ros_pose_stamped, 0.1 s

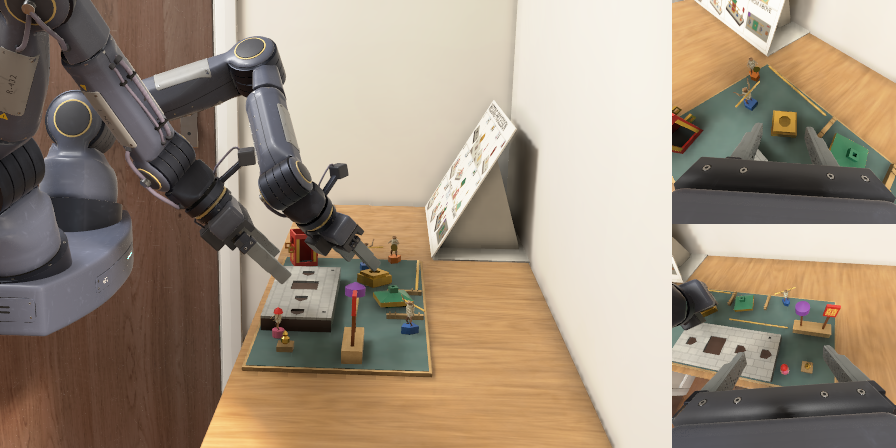R 462 -160 130, 68 18 -71, 25 -97 0, 110. L 581 98 60, 54 47 -70, 66 -75 0, 60. Base. Camera 627 -1510 550, -5 96 -26, 100 6 1
right_pose: {position: {x: 0.4619, y: -0.1599, z: 0.1297}, orientation: {x: -0.917, y: -0.118, z: -0.378, w: 0.048}}
right_gripper: {position: 0.1100}
left_pose: {position: {x: 0.5810, y: 0.0978, z: 0.0599}, orientation: {x: -0.862, y: -0.325, z: -0.365, w: 0.137}}
left_gripper: {position: 0.0600}
base: {forward: 0.0000, left: 0.0000, turn_left: 0.000}

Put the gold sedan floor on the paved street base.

right_pose: {position: {x: 0.4619, y: -0.1598, z: 0.1297}, orientation: {x: -0.917, y: -0.119, z: -0.378, w: 0.048}}
left_pose: {position: {x: 0.5851, y: 0.1011, z: 0.0552}, orientation: {x: -0.862, y: -0.325, z: -0.365, w: 0.137}}
base: {forward: 0.0000, left: -0.0001, turn_left: 0.000}
